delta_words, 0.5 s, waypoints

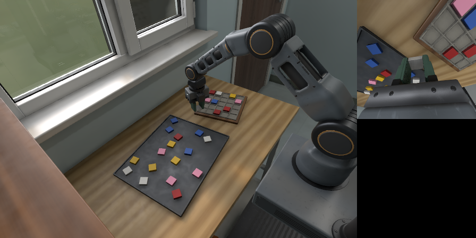R 33 610 754, 0 100 -1, 92 1 38, 29. Base. Camera 689, -6 67 74, 100 9 0

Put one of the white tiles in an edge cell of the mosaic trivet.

R right 29 down 3 away 52 cw 29 close 5 B500500500
